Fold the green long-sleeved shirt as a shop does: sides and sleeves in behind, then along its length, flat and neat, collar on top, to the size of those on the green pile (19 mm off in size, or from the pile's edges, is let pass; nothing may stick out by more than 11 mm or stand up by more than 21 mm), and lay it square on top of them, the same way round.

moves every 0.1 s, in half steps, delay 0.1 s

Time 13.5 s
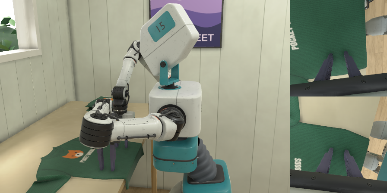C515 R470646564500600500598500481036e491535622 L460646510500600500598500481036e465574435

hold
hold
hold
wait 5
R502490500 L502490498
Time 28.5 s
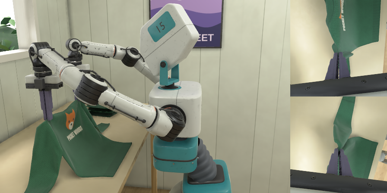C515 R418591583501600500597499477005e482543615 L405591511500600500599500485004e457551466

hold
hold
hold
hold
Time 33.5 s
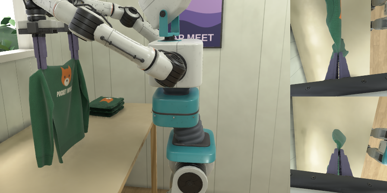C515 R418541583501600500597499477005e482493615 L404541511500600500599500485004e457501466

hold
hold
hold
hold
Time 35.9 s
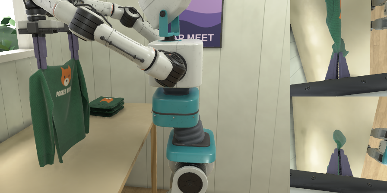C515 R418541583501600500597499477005e482493615 L404541511500600500599500485004e457501466

hold
hold
B500500503
B500500514
B500500530
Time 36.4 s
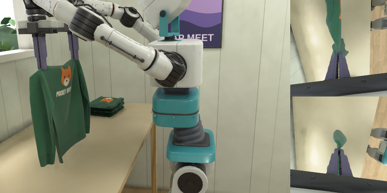C515 R418541582501600500597499477005e482493615 L404541511500600500599500485004e457501466

R499500496 L501500494 B500500545
B500500557
R501498496500498502500 B500500563
B500500563
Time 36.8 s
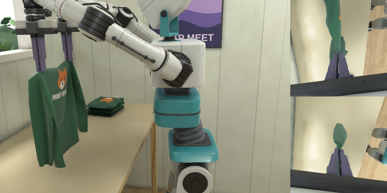C515 R414541566501600500600499490005e473493606 L410541493500600500600500498004e468501455

R500498502500500500500 L502498500 B500500557
R500500502 B500500547
B500500533
L500500502 B500500516
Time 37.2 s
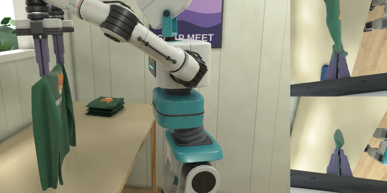C515 R412541542501600501600499509005e463493593 L421541470500600500599500516004e485501443

R499500506 L499500506
hold
hold
hold
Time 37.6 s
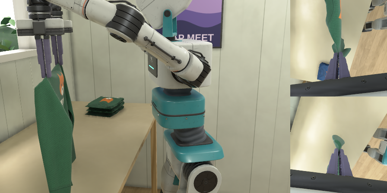C515 R412541539501600500599499511005e462493591 L423541467500600500598500518004e488501441

hold
hold
hold
hold
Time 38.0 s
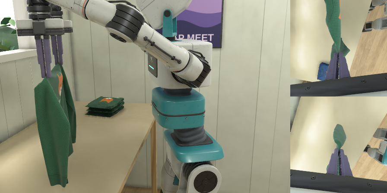C515 R412541539501600500599499511005e462493591 L423541467500600500598500518004e488501441

R500500500
hold
hold
hold
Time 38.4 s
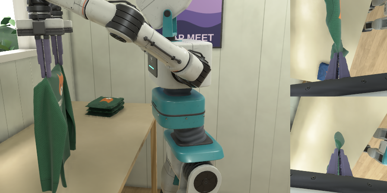C515 R412541539501600500599499511005e462493591 L423541467500600500598500518004e488501441

hold
hold
hold
hold
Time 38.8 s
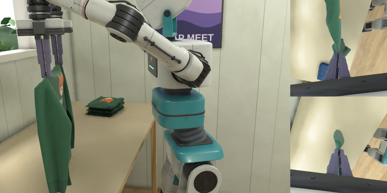C515 R412542539501600500599499511005e462493591 L423541467500600500598500518004e488501441

hold
hold
hold
hold
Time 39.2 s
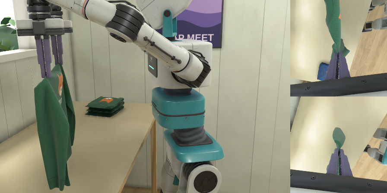C515 R412542539501600500599499511005e462493591 L423541467500600500598500518004e488501441

hold
hold
hold
hold
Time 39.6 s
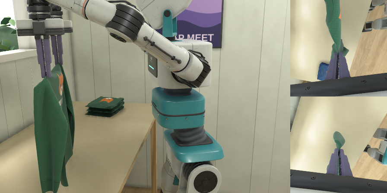C515 R412541539501600500599499511005e462493591 L423541467500600500598500518004e488501441

hold
hold
hold
hold
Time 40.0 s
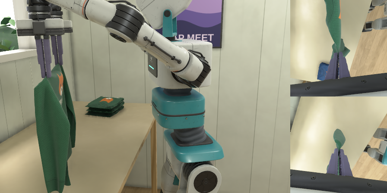C515 R412541539501600500599499511005e462493591 L423541467500600500598500518004e488501441

hold
hold
hold
hold
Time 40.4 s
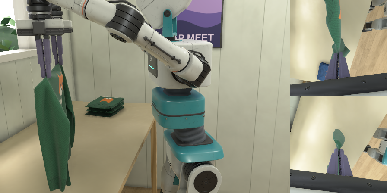C515 R412541539501600500599499511005e462493591 L423541467500600500598500518004e488501441

hold
hold
hold
hold
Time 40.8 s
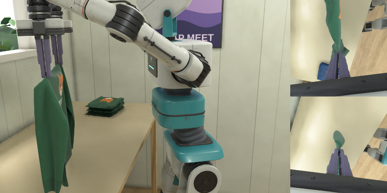C515 R412541539501600500599499511005e462493591 L423541467500600500598500518004e488501441

hold
hold
hold
hold
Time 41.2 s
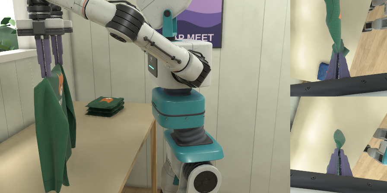C515 R412541539501600500599499511005e462493591 L423541467500600500598500518004e488501441

hold
hold
hold
R492498500501492504500 L508500502500494502500
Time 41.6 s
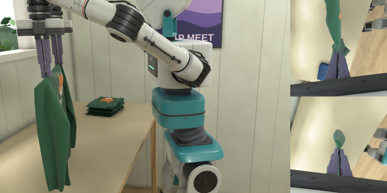C515 R412541539501600500599499511005e462493591 L423541467500600500598500518004e488501441

R482498498502486509500 L514498503501488504500
R480496496502484509500 L516496501501486504500
R480498496502482509500 L518496504502486502500
R478498497502482511500 L517498506502486502500
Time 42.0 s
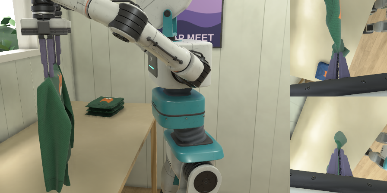C515 R409541539496600502598504520005e462493590 L425541467498600500597502525004e490501438

R478498495502484511500 L517498506501488504500
R481498494502484509500 L517498506501488504500
R479498493504484509500 L517498508503486503500
R478498495504484511500 L517500508503486503500
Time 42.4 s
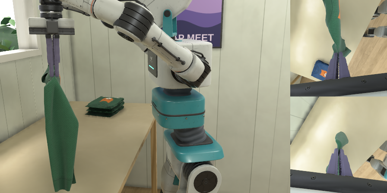C515 R404541537489599502594510533005e462493589 L429541469494600500594505535004e494501435

R479500493502482511500 L517500508501486504500
R477498493500482510500 L516498510499484504500
R477498491500484510500 L516498510499482504500
R476500489499484512500 L516500510501482504500
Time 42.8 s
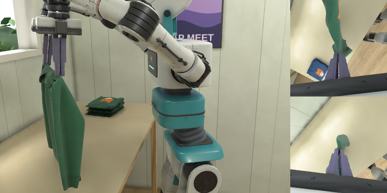C515 R400541536482598502589516544005e462494588 L432541470492600501589507544004e497501432

R478500487499482512500 L518500512501482504500e518490494
R478498487499482512500 L519500514501482504500
R478498487499482512500 L519498516499482504500
R477500485499482512500 L517500516501482504500
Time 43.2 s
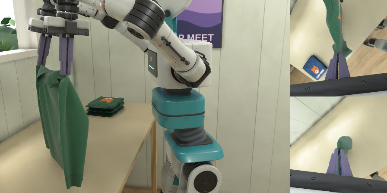C515 R394541533472596498579524556005e462494589 L437541473487599499581511558004e501499430

R477500485499482512500 L515500517501480504500
R479500485497484512500 L515500517499480506500
R481498484496484511500 L515498517499482506500
R481498484496484511500 L514498519499482504500
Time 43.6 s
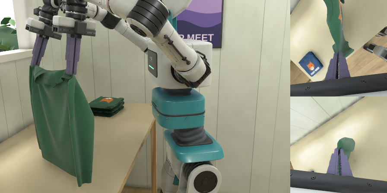C515 R389541530464593493568531566005e461494590 L440541477484599497571514569004e503497430

R479500481496484511500 L514500519499482504500
R482502480496482511500 L514500519499482504500
R483500482496484511500 L514500519499482504500
R483498482496484511500 L512500521499482504500e505482513
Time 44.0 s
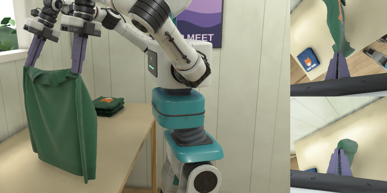C515 R385541526459590486558538572005e460495593 L443541481481598494561517577004e504495431

R485500483496484509500 L508500520499482504500
R487500485496486507500 L506498518499484504500
R489498483494488507500 L507500516497486503500
R489498483494490507500 L505500515497488503500
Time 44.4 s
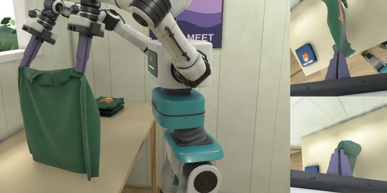C515 R381541522454586477544545578005e459497595 L445541486479597490548520585004e505492435

R491500486494490507500 L504500517499488504500
R491500486494490507500e497500503 L504500517500488502500
R491500486495490505500 L505500515498488502500
R491498484495488505500 L505498515498488502500
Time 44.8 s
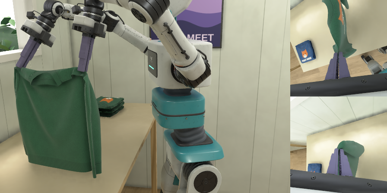C515 R379541518452582470536550579004e458498597 L446541489478596486540522589004e504489438

R491500486494488507500 L505498515499488504500
R493498486494490507500 L503500515499488504500
R495500487497490505500 L503500513497488503500
R495500487497490505500 L503500513498488502500
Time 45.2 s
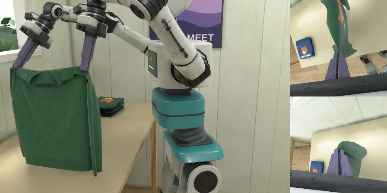C515 R377541515451579462527555579004e457499599 L447541493477596483531524592004e503487442

R496500489495490505500 L503500513500488502500
R499498494
L502498502
R500500498500500502500
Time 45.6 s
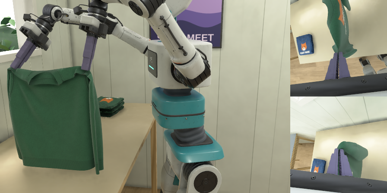C515 R377541513451576458520557580004e456501600 L448541495477595480523526594004e502485445

hold
hold
hold
hold
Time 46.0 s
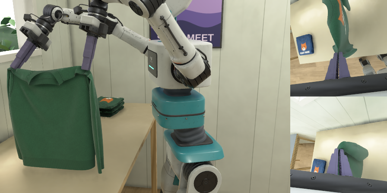C515 R377541513451576457519558579004e456501600 L448541495477595480523525594004e502485445

hold
hold
hold
hold
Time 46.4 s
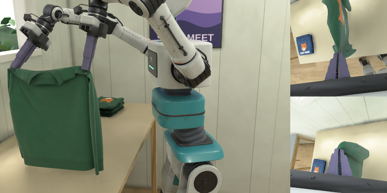C515 R377541513451576457519558579004e456501600 L448541495477595480523525594004e502485445

hold
hold
hold
hold
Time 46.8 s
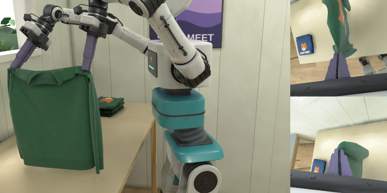C515 R377541513451576457520558579004e456501600 L448541495477595480523525594004e502485445

hold
hold
hold
hold
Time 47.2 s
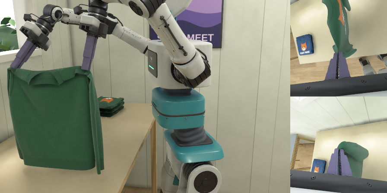C515 R377541513451576457520558579004e456501600 L448541495477595480523525594004e502485445

hold
hold
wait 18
Le481518494
Le466532489
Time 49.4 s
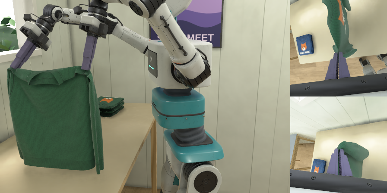C515 R377541513451576457520558579004e456501600 L448541495477595480523525594004e502485445

Le465534490
L500502500e473528494
R501508504 L501508504
R502516509 L502516509498498502500
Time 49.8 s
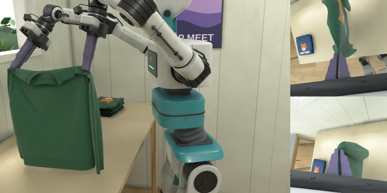C515 R377541513451576457520557579004e456501600 L448541495477595480523525594004e496492443

R501520513 L501520513
R503522517 L503522517
R504524519500500498500 L504524519e494498511
R504526521 L504526521e493498513
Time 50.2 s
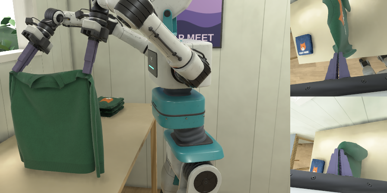C515 R377545515451576457519558579004e455501604 L448545498477595479522527594004e494493444

R505528526 L505528526e489500514
R506532530500498498500 L506532530e484502517
R508536537 L509536535e483502523
R509540543 L510540541e480502528
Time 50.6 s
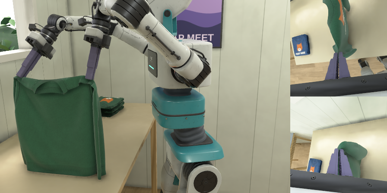C515 R378551521452576457520557580004e455503610 L449552503477595479522527594004e491492447

R511540545498498498500 L511540545e478502534
R512542548 L512542550
R512544550 L512544550
R512542550 L512544550
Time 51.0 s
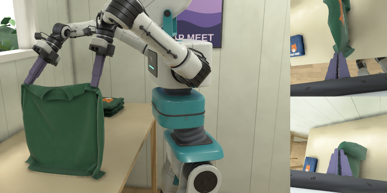C515 R380561531453577456520557580004e456506622 L452561513477595479522527594004e486493455

R512542548500498498500 L512542548
R513540546 L511540545
R511538543 L509538543
R510538541e513508534 L510536541
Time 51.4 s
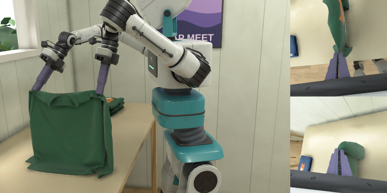C515 R383569540454577456519557580004e458510632 L454569523477595478522527594004e481495465

R510538541500502500500 L510536541
R510536541 L510536541
R510536541 L510536541e490508545
R510536541502500500500 L510536541
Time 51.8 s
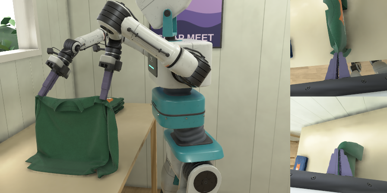C515 R385578551453577456520558579004e461512640 L456579533477595478522527594004e477498475

R510534539 L510534539
R510534539502502502500 L510534539
R510534539e517526534 L510534539
R510534539e517536536 L510534539
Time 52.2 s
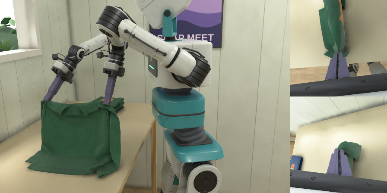C515 R387586560452577457520557580004e464516647 L458587542477595478522527594004e475500485

R510534539 L508534539
R509528535500500502500 L507530534
R506516520 L506516520
R501506504 L503504507
